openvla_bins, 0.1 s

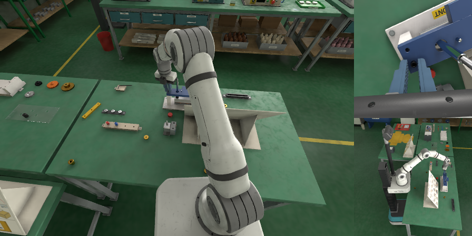R -51 -165 907, 8 59 80, 91 29 -31, 14. Base. Head -2 53. Camera 764, 0 -60 -80

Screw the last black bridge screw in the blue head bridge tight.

128 128 128 128 128 128 1 128 128 128 128 128
